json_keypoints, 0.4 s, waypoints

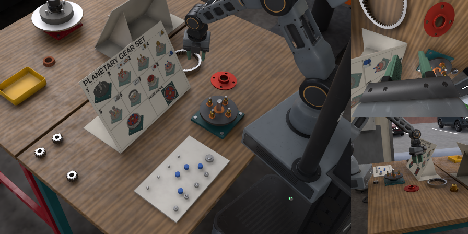R 530 98 166, 7 -9 -99, -74 -67 0, 42. Base. Camera -344 920 1189, 50 -42 -76, -63 -77 0
{"arm": {"points": [521.5, 109.1, 285.6, 553.2, 119.2, 166.3, 507.7, 77.7, 166.6]}, "base": [0.0, 0.0, 0.000]}

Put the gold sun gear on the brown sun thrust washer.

{"arm": {"points": [633.2, 15.8, 239.3, 675.3, 21.1, 122.9, 637.1, -27.2, 123.1]}, "base": [0.1, 0.0, 0.000]}
